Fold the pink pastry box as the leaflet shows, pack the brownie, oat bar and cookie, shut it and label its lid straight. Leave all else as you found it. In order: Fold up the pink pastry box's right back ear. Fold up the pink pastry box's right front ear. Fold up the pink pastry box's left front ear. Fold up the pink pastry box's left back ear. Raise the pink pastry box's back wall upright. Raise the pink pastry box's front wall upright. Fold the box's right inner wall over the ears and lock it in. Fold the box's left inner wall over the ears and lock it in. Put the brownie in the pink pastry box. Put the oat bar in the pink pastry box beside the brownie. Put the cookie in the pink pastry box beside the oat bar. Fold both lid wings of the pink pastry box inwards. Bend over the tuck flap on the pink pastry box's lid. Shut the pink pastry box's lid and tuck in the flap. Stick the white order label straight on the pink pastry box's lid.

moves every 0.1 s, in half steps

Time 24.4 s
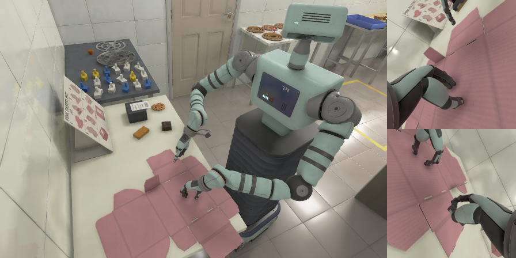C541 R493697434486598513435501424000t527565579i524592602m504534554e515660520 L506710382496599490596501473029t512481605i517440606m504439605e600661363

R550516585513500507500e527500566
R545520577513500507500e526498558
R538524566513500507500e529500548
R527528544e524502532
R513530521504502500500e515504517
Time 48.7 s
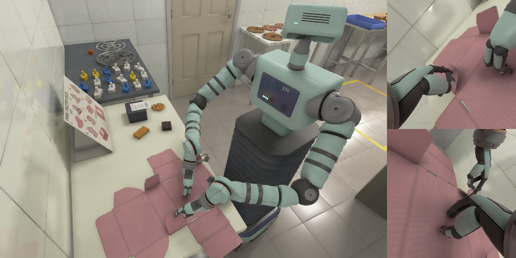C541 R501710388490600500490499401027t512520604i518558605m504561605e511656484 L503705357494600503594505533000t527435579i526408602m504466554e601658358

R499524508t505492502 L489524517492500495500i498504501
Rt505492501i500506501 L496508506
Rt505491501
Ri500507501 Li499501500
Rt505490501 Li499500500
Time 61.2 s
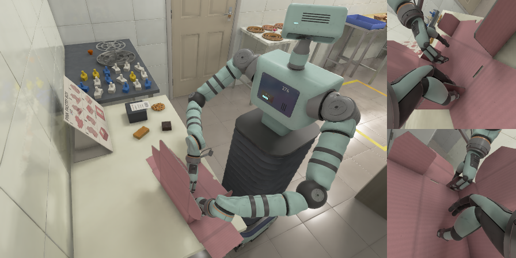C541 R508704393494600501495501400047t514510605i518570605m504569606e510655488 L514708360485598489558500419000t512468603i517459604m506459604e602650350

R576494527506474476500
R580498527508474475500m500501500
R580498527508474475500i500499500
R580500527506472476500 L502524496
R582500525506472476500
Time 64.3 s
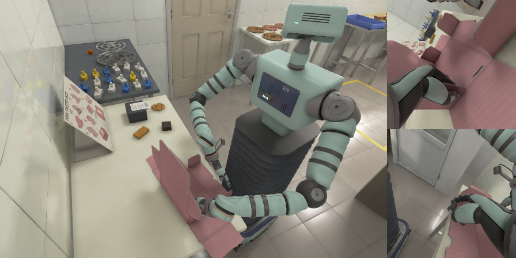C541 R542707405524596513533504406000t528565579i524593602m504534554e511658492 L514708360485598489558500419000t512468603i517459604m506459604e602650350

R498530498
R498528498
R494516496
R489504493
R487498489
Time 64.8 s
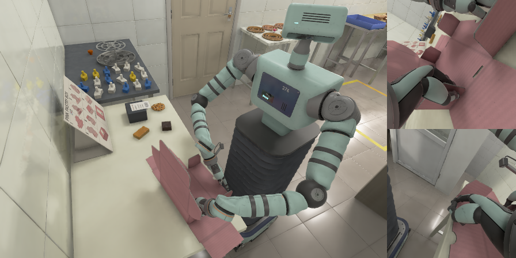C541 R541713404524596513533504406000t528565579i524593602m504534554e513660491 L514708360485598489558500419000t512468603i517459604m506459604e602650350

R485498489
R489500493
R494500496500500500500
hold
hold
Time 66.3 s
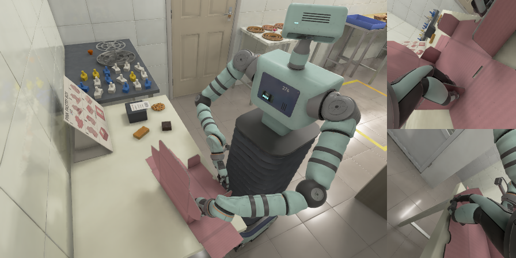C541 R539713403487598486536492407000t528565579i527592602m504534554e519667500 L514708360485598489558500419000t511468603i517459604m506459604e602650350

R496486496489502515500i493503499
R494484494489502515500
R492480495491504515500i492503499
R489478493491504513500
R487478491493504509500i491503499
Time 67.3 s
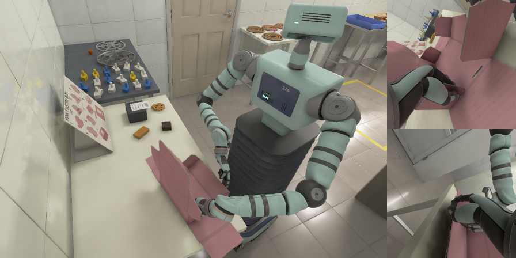C541 R537705402471592475538487409000t528565579i523593601m504534554e521668503 L514708360485598489558500419000t511468603i517459604m506459604e602650350

R492498495
R485488489i494501500
R477476484
R471472480i495500500
R466472478
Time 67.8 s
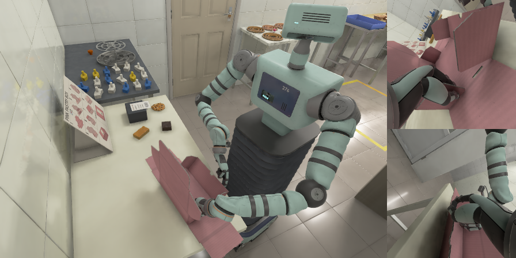C541 R534701399471592475538487408000t528565579i521594601m504534554e519666501 L514708360485598489558500419000t511468603i517459604m506459604e602650350

R464474476i495499500
R464478476
R464484476i496498501
R462488474i498498501
R464492476
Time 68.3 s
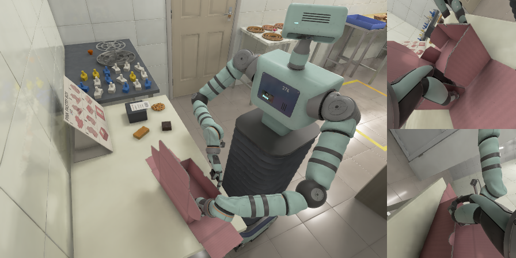C541 R526696393471592475537487408000t528565579i520594601m504534554e513661496 L514708360485598489558500419000t511468603i517459604m506459604e602650350

R469494480i499497501
R479496487i499497501
Ri499498501
hold
hold
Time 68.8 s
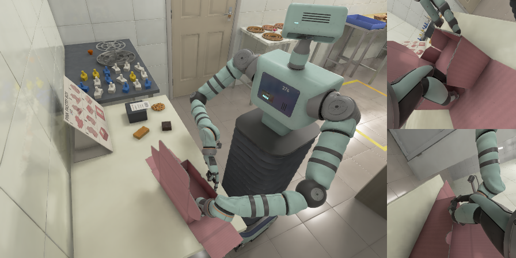C541 R523695391472592475538487408000t528565579i525592602m504534554e512659494 L514708360485598489558500419000t511468603i517459604m506459604e602650350

L504522498500500498500
L506524500493500509500
Ri496499500 L508524499485500519500
Ri495499500 L508524499484498523500
Ri495498500 L508524499482498523500
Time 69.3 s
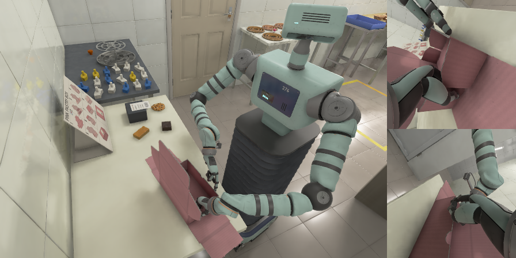C541 R522695391472592475538487408000t528565579i525592602m504534554e512659494 L514708360472594479559500419000t511468603i517459604m506459605e609653349

L506524502482500523500
Ri495498501 L506524500482500525500
Ri495497501 L506524500482498525500
L504522502482498523500
Ri495498501 L500522504487500515500
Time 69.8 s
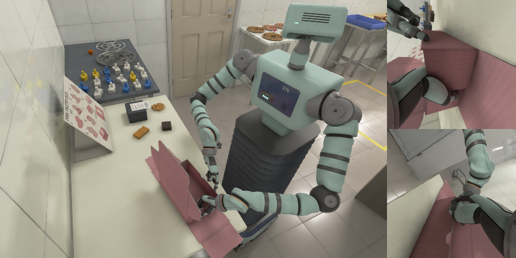C541 R523695391472592475538487408000t528565579i525592602m504534554e512659494 L514708360450578463560501420000t510469603i517460604m506459605e619660352

Ri495497501 L497522508492500507500
L493522513494500506500
Ri495498501 L489522515492500507500
L489522513492500507500
Ri495499501 L489522511493500509500
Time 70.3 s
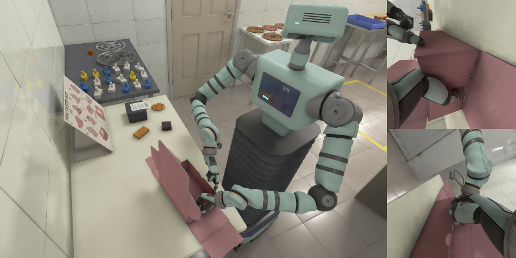C541 R523695391472592475538487408000t528565579i524591602m504534554e512659494 L512708363447575461560500420000t511469604i517459604m506460605e618662355

Ri495500500 L492522507
L496522502494500504500
Ri495500500
hold
R492498501
R497478520502510500500i495501500
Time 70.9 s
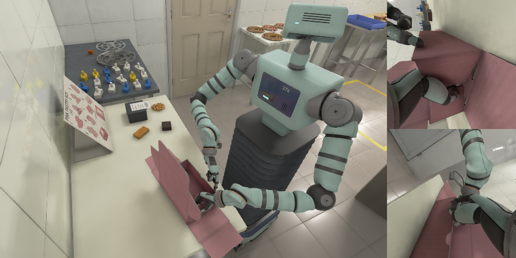C541 R523694392471593476537487408000t528565579i523592602m504534554e512659494 L511708364446574460560501420000t512469604i517459604m506460605e618663355

R499460544502516500500
R484468567502522498500i499500500e508510556
R465484582504530496500i504500500
R458494589506534496500
R456496591506534498500i503500500 L498520500
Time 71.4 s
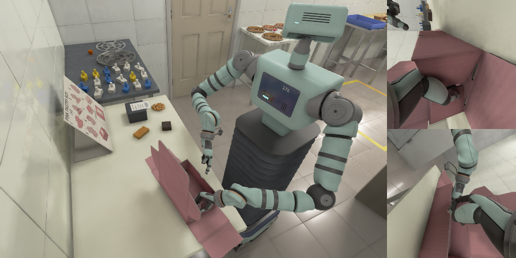C541 R516688412469594486513489401000t528565579i523592602m504534554e513661510 L511708364446574460560501420000t512469604i517459604m506460605e618663356

R456496589506534498500
R456496587506534498500
R458496585508532497500
R455496583508532497500
R449500578506532498500
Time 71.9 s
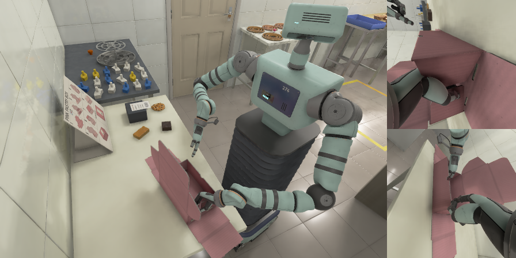C541 R504688436469595501482495402000t528565579i524592602m504534554e516658530 L511707364446574460560501420000t512469604i517459604m506460605e618663356

R444506568506532498500
R437514552506530498500
R429522541506528498500
R422526535506528498500
R422528531504528498500
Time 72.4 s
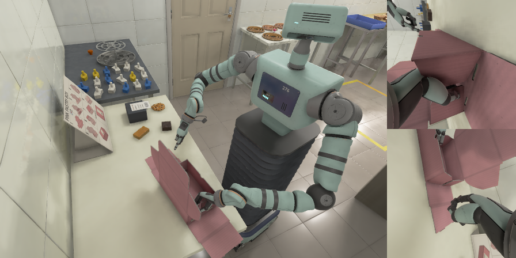C541 R486693450474596513456500410000t528565579i524592602m504534554e518654538 L511707364446574460560500420000t512469604i517459604m506460605e618663356

R422530527504526498500
R420530527504526498500
R420530527504526500500
R426528525504524500500
R455516513504516500500
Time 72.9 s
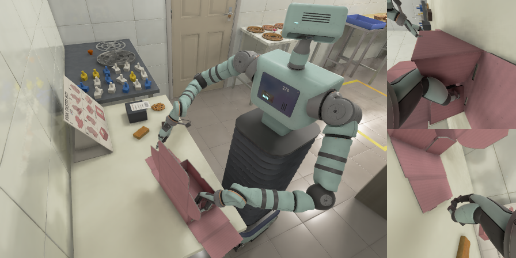C541 R466701458480596522436504423000t528565579i524592602m504534554e516654535 L511707364446574460560500420000t512469604i517459604m506460605e618663356

R484504503
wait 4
R500498498
hold
R500498498
hold
hold
hold
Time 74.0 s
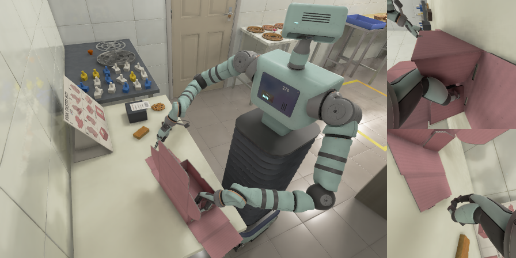C541 R465701458480595523435504424000t528565579i524592602m504534554e516654534 L511707364446574460560500420000t512469604i517459604m506460605e618663356

L500522500492500507500
L500522500491500511500
L502522500489500513500
L502524498487500513500
hold
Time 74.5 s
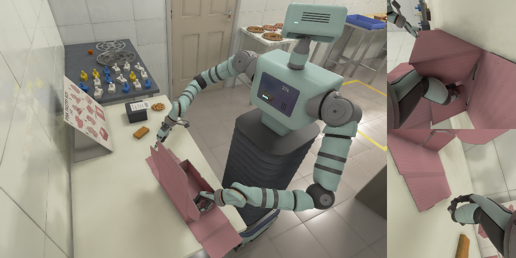C541 R465701458480595523435504424000t528565579i524592602m504534554e516654534 L510707364443570457560499420000t513469604i517459604m506460605e619664357

hold
L504524498493500513500
L504524498491500515500
L504522498489502517500
L504522500487502519500
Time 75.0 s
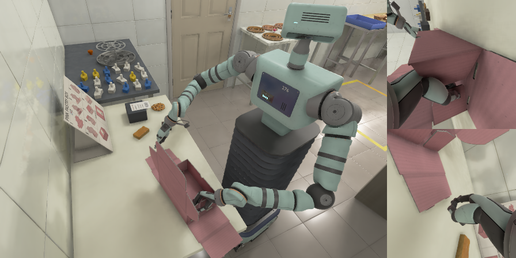C541 R465702458480595523435504424000t528565579i524592602m504534554e516654534 L510707364442568456560499420000t513469604i517459604m506460605e620665357

L506522500487500521500
L506522498
R502498498
hold
hold
R504514500
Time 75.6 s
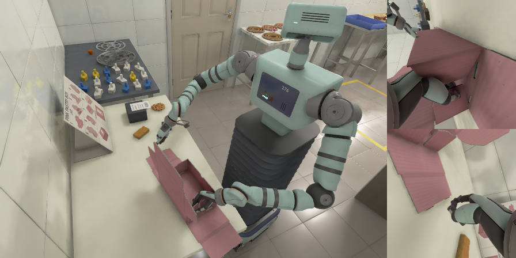C541 R465702458480595523435504424000t528565579i524592602m504534554e516654534 L510706364440566455560500420000t513469604i517459604m506460605e620666358

R506530502 L506520498
R506536500 L506518498
R506536498500502498500
R509522489498502498500
R511506483492500497500
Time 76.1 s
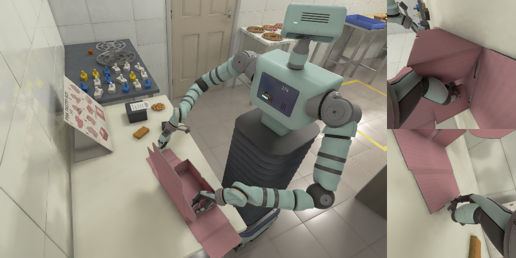C541 R467711457482596521435504424000t528565579i523592602m504534554e518658533 L510706364440566455560500420000t513469604i517459604m506460605e621666358

R507502489483500487500
R502504498475498480500i502501499
R500506502468498478500
R502506502468500478500
R500506500469500480500i504502499
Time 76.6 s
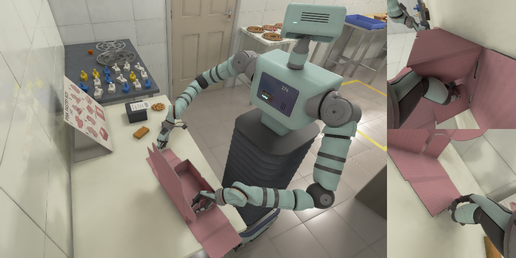C541 R467713457499600495434496425000t528565579i520591602m504534554e519655537 L510706364440565454560500420000t513469604i517459604m506460605e621666358

R500504500469498480500i505501499
R502498500470498478500
R502490498471498480500i506502500
R504474494473498484500i507502500
R505460492479496487500i507501500
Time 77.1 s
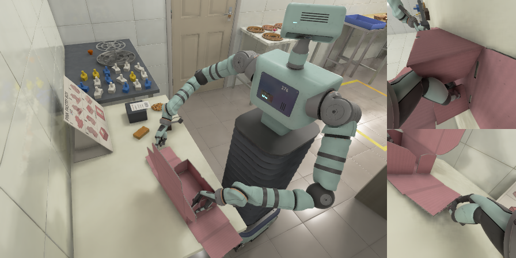C541 R467710456516594469433488427000t528565579i521593602m504534554e518651542 L510706364440565454560500420000t513469604i517459604m506460605e621666358

R505452488486484495500i508500500
R501444484488472505500i508500500
R499440480491466511500
R502438476495466512500i504499499
R506440472497466512500i503499499
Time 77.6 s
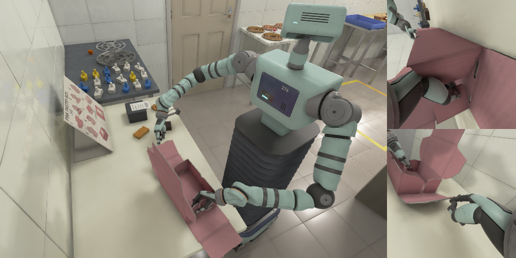C541 R467695451519592466456477413000t528565579i529591602m504534554e515647541 L510706364440565454560500420000t513469604i517459604m506460605e621666358

R508444465497466514500i502501499
R511448461499466514500i501502499
R515452457501466514500i499501500 L508520497
R517458453501466514500i499501500
R517466451501466514500i498501500
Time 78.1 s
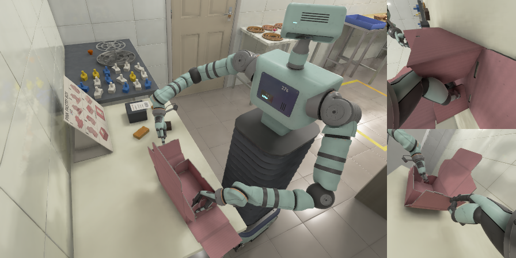C541 R470682440517594472489473404000t528565579i529592602m504534554e508644533 L510706364440565454560500420000t513469604i517459604m506460605e621666358

R519478451499466512500i498501500
R523490450499466510500
R519494455499468510500i498501500
R517496459499466510500i497501499
R516496465501466512500
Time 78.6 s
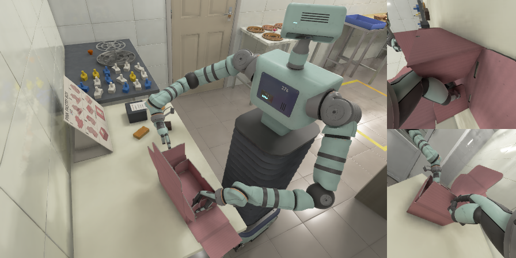C541 R475680429516596476524472407000t528565579i524592602m504534554e503645520 L510706364440565454560500420000t513469604i517459604m506460605e621666358

R512496469503466512500i498502499
R510496475501466510500i499501500
R509496481499466510500i499500500
R507498487500480506500
R504498494502494502500i501501500
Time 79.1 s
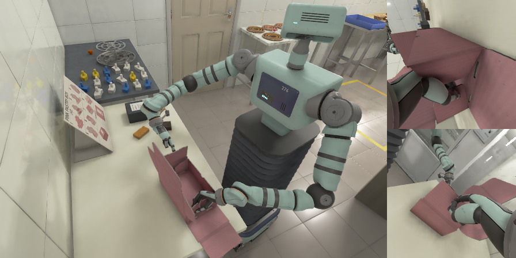C541 R477680424514597480549476416000t528565579i522591602m504534554e500644509 L510706364440565454560500420000t513469604i517459604m506460605e621666358

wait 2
Ri502501500
hold
R504498498
R506496498i501502499
hold
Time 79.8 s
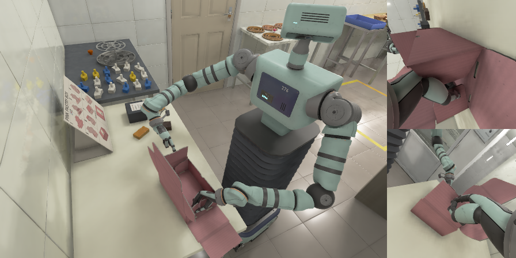C541 R477680424514597480549476416000t528565579i524592602m504534554e500643509 L510706364440565454560500420000t513469604i517459604m506460605e621666358

hold
R502498498i500501499
hold
Rt500499502i499499500
Rt499487513i498499501m500498510
Rt494463525i496497502m500509534
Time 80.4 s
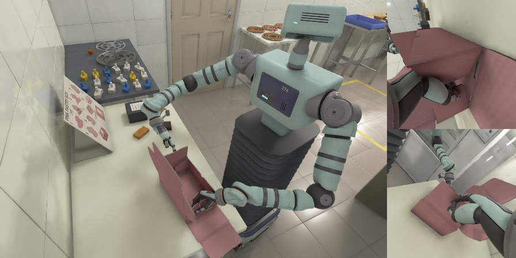C541 R477680424514597480549476416000t528563583i524592602m504533556e500643509 L510706364440565454560500420000t513469604i517459604m506460605e621666358

Rt491441523i496497502m499535547
Rt488440512i495498502m499555538
Rt489458500i497500501m499546517
Rt493477496i498500500
Rm500510499
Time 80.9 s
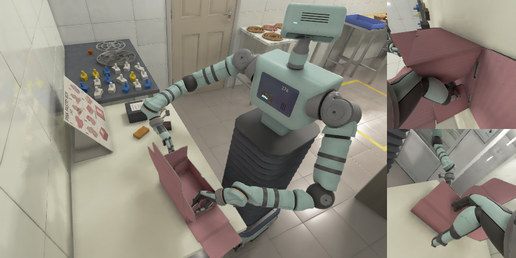C541 R477680424514597480549476416081t514494604i518588605m503586606e500643509 L510706364440565454560500420000t513469604i517459604m506460605e621666358

Ri499501500
hold
hold
Rm500502499
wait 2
Rm500502500
hold
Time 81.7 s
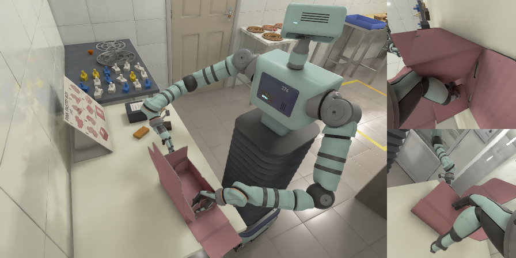C541 R477680424514597480549476416081t513489603i517589604m503590605e500643509 L510706364440565454560500420000t513469604i517459604m506460605e621666358

hold
hold
hold
hold
Rm501500500
hold
hold
hold
Rm499500500
Rm499499500
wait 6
Rm500501500
hold
hold
hold
hold
hold
R517488481496500506500t500506501i500496501m500499500
R532480466495500510500t500510501i500492501m500495500
R532486466496500506500t500509501
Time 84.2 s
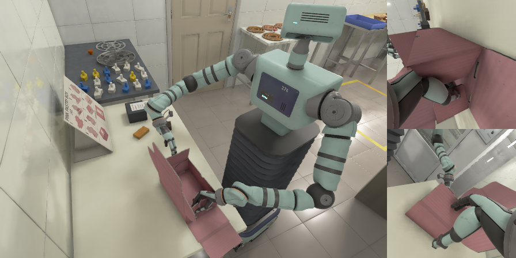C541 R481678420509597478550476417075t513496604i517583605m503586605e500644509 L510706364440565454560500420000t513469604i517459604m506460605e621666358

R524498470t500507501i501495500m500495500
R520506471t500507500i501495500m500495500
R518510473i500495500m500495500
R516514475t500505500i500495500m500495500
R518520475502500502500t500506500i500495500m500495500
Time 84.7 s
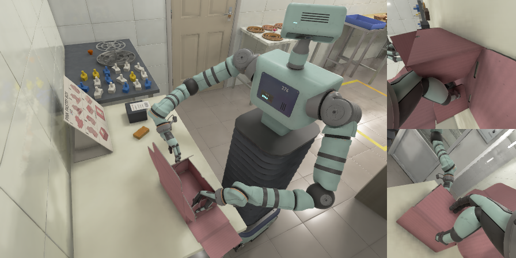C541 R486681413509597477550476417058t513505604i518574605m503577605e501646505 L510706364440565454560500420000t513469604i517459604m506460605e621666358

R516524477i500495500m500495500
R515526479502500502500t500505500i500495500m500495500
R511532483504500504500t500504500i500495500m500495500
R511536485506500504500t500504500i500495500m500495500
R507538489506500504500t500504500i500495500m500495500
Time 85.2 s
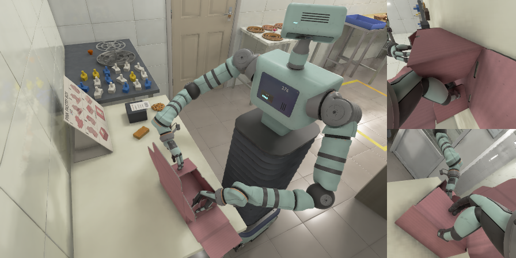C541 R489689408507598481550480416044t513512604i518568605m503569605e503649500 L510706364440565454560500420000t513469604i517459604m506460605e621666358

R504538494506500504500t500504500i500495500m500495500
R500538500508502505500t500499500i500495500m500495500
R498538502508500505500i500495500m500495500
R498530500509498507500t500499500i500499500m501500500
R496526502511498509500t500507500i500497500m500499500
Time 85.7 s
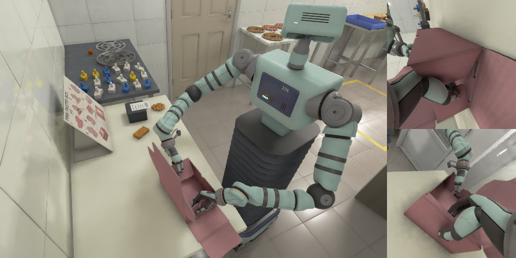C541 R488699408502599488552488415039t513512604i518564605m504565605e505651497 L510706364440565455560500420000t513469604i517459604m506460605e621666358

R496522502511500507500
R496520502509500507500t500508499i500496499m500498499
R496516502509498507500t500506499i500495500m500497500 L502520498496502506500
R498514500511498507500i500495500m500497500 L502520496500504502500
R500514500511500507500t500504499m500497500 L500518494502504500500
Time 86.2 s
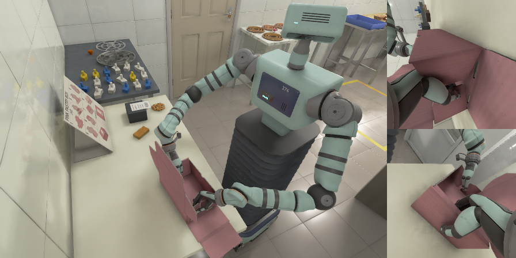C541 R488704409496600496553499415027t513521604i518559605m503562605e505651494 L510706364441569458559500419000t513469604i517459604m506460605e620664356

R500514500508502505500t500506499i500495499m500497500 L498516494502502500500
R496508502502500502500t501507499i500494499m500497500 L496514494500502502500
R494502504494500496500t501508499i500494499m500497500
R494502506489500493500t501508498i500494499m500497499
R494502506489500493500t501509498i500493498m500496499
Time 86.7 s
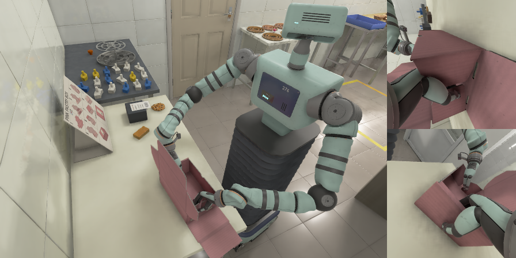C541 R487705411498600493552495415015t513528603i518554604m504556604e506652495 L510707364442571460558501418000t513469604i517459604m506460605e619662354

R494500504490500495500t501508498i500492498m500496499
R494498504490500495500t501508498i499492498
R496500506489500493500t501508498i499492498m500497500
R496500506489500493500t500509498i499492498m500497500
R496498504489500493500t501508497i500492497m500496499
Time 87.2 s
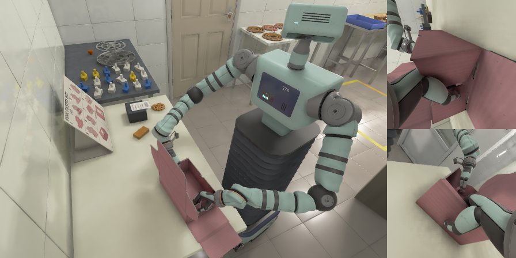C541 R486705412503599484552485416006t513533602i517551604m504553604e507654497 L510707364442571460558501418000t513469604i517459604m506460605e619662354

R496498506492500495500t501509497i500489496m500495499
R496498504496500496500t501510497i500488496
R496498502t501510496i499487495m500495498
Rt501512495i499485494m500493497
Rt501513495i499484494m500492497
Rt501514494
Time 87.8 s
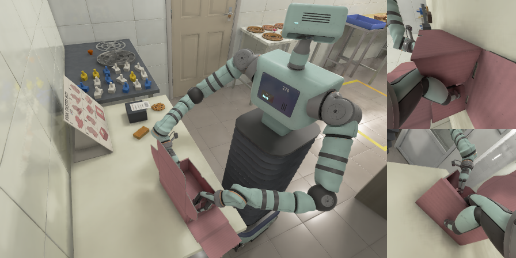C541 R486705412506598481552481416004t513534602i517550605m503552604e508655498 L510707364442571460558501418000t513469604i517459604m506460605e618662354

R498504500504500500500
R498508498508502501500t501510496i500487495m501494498
R498514498508502501500t501508497i500489496
R500518498510500499500t501506498i500490496m500495498
R500522496512500499500t500506498m500496498
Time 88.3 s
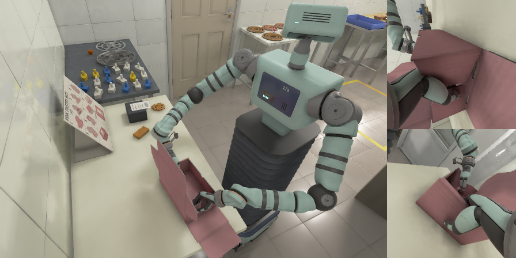C541 R486706412505599487551486415004t513533602i518549604m503551604e507654496 L510707364442571460558501418000t513469604i517459604m506460605e618662354

R500526496510502501500t501507498i500492498m500497500
Ri500493498m500498500
R500514500504500500500t501507498i499494498
Ri499494498
hold
R500514500
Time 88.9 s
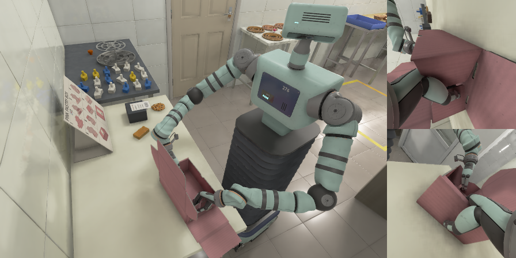C541 R486708411505599490550489414005t513532603i517549604m503550604e507653494 L510707364442571460558501418000t513469604i517459604m506460605e618662354

R500518500t501506498
R502522498
R502522498
R500522500
R500524500
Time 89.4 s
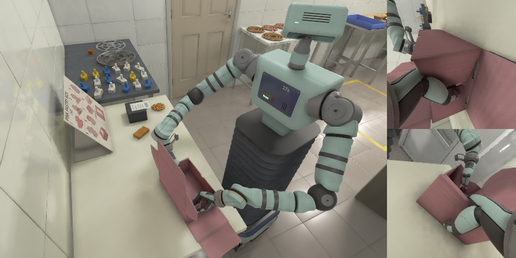C541 R486708411504599491550490414005t513531603i517548604m503549604e507653493 L510707364442571460558501418000t513469604i517459604m506460605e618662354

R500524502
Ri500496499
hold
hold
R500524502
R500526502
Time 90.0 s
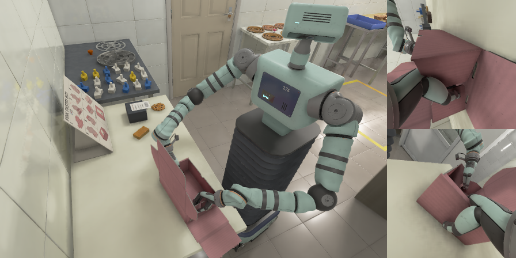C541 R486709411504600491551491414006t513530603i517547604m503549604e507653493 L510707364442571460558501418000t513469604i517459604m506460605e618662354

R502528502
R500530502
R500530502
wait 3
L498506496t502484494i499509496m499505497
L498500496t500499500i500501500m500501500
L498496496t500501500i500499500m500499500
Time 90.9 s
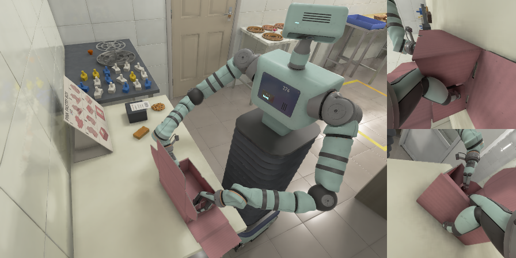C541 R486709411504600491551490414006t513529603i517546604m503549604e507653493 L510706364442571459558500418000t513471604i517458605m506459606e618662354

R500530504 L498490496t500501500i500499500m500499500
L498488496t500501499i500498499m500498499
L498488498t500502499i500497499m501497499
L498486500t499508500i500489501m501486500
R502530502 L498488498t499509500m500488501
